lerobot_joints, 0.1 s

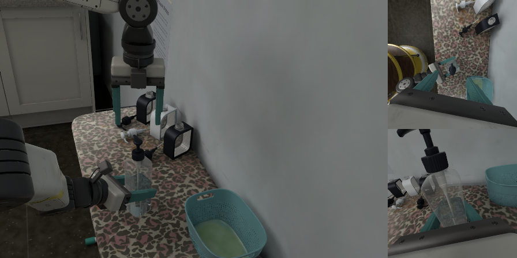R joints 7 72 31 105 3 -53 136, 754 109 805, 84 34 -42, 37 -93 0, 57. L joints 2 48 19 59 -24 78 -88, 736 104 1029, 0 0 -100, 97 -26 0, 80. Camera 553 -577 1467, 37 75 -55, 92 -38 9
{"right_j1.pos": 7.2, "right_j2.pos": 71.5, "right_j3.pos": 31.3, "right_j4.pos": 104.6, "right_j5.pos": 3.3, "right_j6.pos": -52.6, "right_j7.pos": 135.9, "right_grip.pos": 52, "left_j1.pos": 1.9, "left_j2.pos": 47.7, "left_j3.pos": 19.4, "left_j4.pos": 58.7, "left_j5.pos": -24.0, "left_j6.pos": 78.3, "left_j7.pos": -87.6, "left_grip.pos": 73}

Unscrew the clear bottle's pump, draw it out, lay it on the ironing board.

{"right_j1.pos": 7.2, "right_j2.pos": 71.5, "right_j3.pos": 31.4, "right_j4.pos": 104.7, "right_j5.pos": 3.2, "right_j6.pos": -52.7, "right_j7.pos": 135.9, "right_grip.pos": 48, "left_j1.pos": 1.9, "left_j2.pos": 47.7, "left_j3.pos": 19.4, "left_j4.pos": 58.8, "left_j5.pos": -24.0, "left_j6.pos": 78.2, "left_j7.pos": -87.6, "left_grip.pos": 73}
